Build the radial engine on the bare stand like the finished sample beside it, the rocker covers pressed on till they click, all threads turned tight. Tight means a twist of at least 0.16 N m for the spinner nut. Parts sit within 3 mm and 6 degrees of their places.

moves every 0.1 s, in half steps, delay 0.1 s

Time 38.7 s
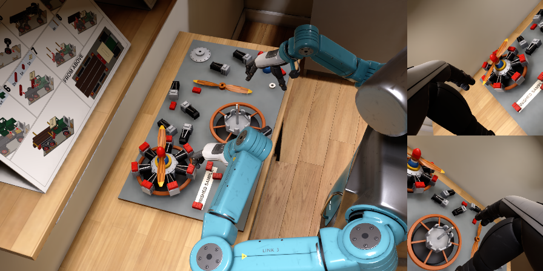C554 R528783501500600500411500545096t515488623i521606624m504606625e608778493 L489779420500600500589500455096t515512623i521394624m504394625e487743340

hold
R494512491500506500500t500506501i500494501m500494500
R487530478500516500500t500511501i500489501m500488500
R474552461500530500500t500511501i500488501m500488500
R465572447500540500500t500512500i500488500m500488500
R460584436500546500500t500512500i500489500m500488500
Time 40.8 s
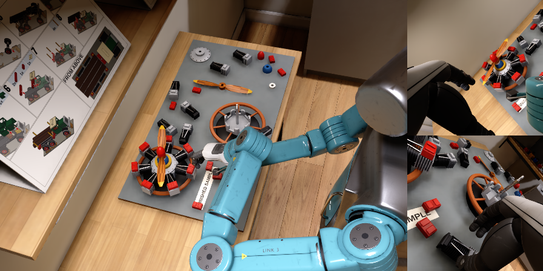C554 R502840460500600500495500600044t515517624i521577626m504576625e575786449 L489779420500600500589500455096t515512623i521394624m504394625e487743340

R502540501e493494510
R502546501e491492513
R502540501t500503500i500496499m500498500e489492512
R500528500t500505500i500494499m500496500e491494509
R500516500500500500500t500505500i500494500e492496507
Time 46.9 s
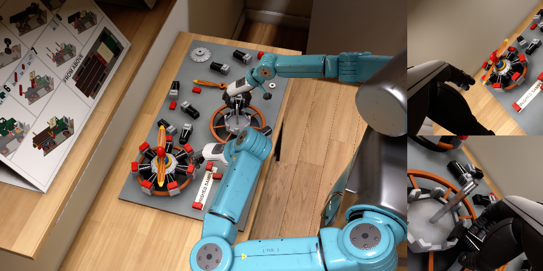C554 R506839526502600506401502511033t515523624i521570625m504570625e593769498 L489779420500600500589500455096t515512623i521394624m504394625e487743340

R501458498i500502500
R502438497i500502500m500501500
R508412479497496500500
R514396453494490501500m500501500
R522396432494486501500e548466533
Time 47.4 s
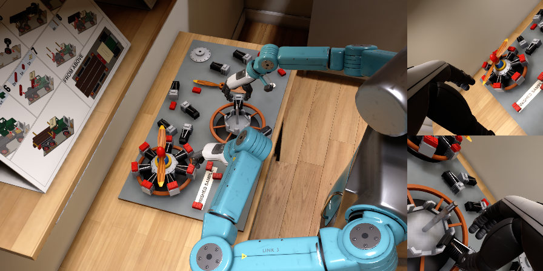C554 R507826524502600505400501510037t515521624i521573625m504573625e598765502 L489779420500600500589500455096t515512623i521394624m504394625e487743340

R525408422494486501500
R524436426493486500500
R519466440493488500500
R510488465
R504496488
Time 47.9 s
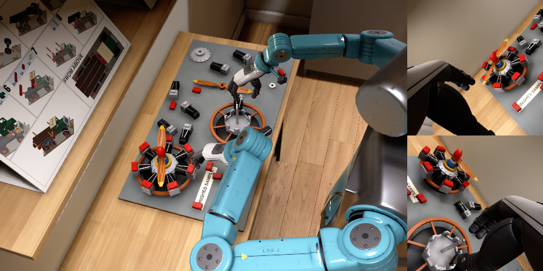C554 R512806506501600501400501498038t515520624i521573625m504573625e608759508 L489779420500600500589500455096t515512623i521394624m504394625e487743340

hold
hold
hold
B502495499
B506487497
B511477495
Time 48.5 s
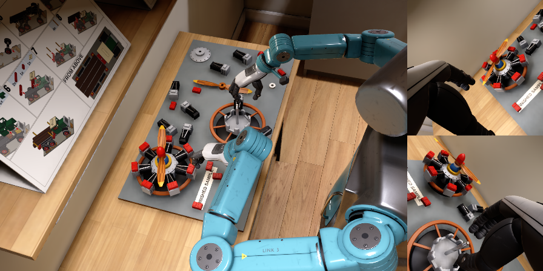C554 R513805505501600500400501497038t515520624i521573625m504573625e609759509 L489779420500600500589500455096t515512623i521394624m504394625e487743341

B516468492
B520460490
B523454489
B525448488
B527444487
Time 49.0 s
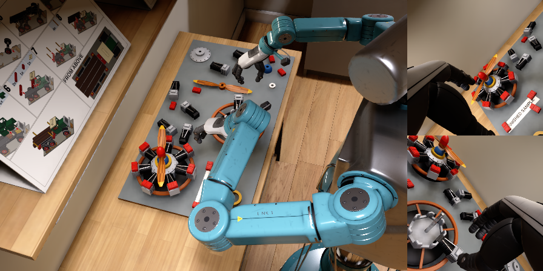C554 R517805528501600500400501500038t515520624i521573625m504573625e613759528 L490779444500600500588500452096t515512623i521394624m504394625e486743364

B528441487
B529439486
B529440486
B528442486
B526445487
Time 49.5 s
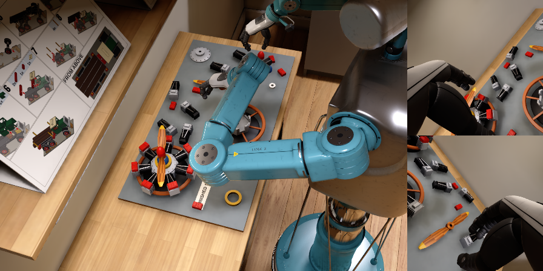C554 R527805572501600500400501506038t515520624i521573625m504573625e623759570 L495779490500600500585500447096t515512623i521394624m504394625e487743414

R500500497 B524449488
B521456490
B518463491
B514471493
B510479495
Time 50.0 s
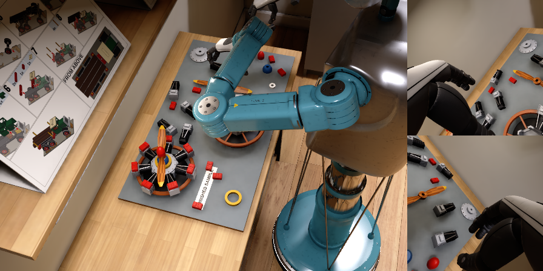C554 R535806602501600500401501510038t515520624i521573625m504573625e631759594 L500779521500600500583500444096t515512623i521394624m504394625e488743443

B506489498
hold
hold
hold
hold
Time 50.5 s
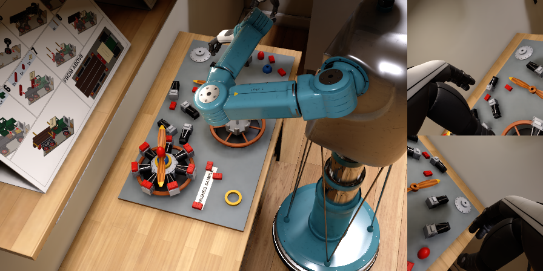C554 R536805606501600500401501511038t515520624i521573625m504573625e631759597 L501779525500600500583500444096t515512623i521394624m504394625e489743447

hold
hold
hold
L485512489
L467528481
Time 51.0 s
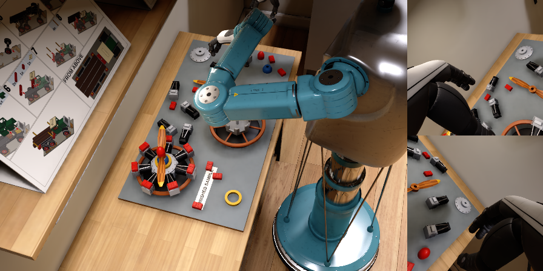C554 R536805606501600500401501511038t515520624i521573625m504573625e631759597 L501779526500600500583500444096t515512623i521394624m504394625e489743447

L445546467
L430556456
L422562451
L422562451
L424562452e506504435
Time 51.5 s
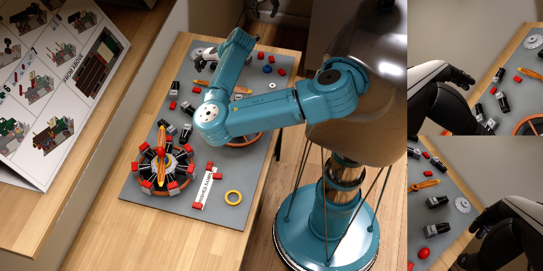C554 R536805606501600500401501511038t515520624i521573625m504573625e631759597 L484792516500600500583500444096t515512623i521394624m504394625e489747428

L427560454e506500448
L438550462
L456536473
L476518485
hold
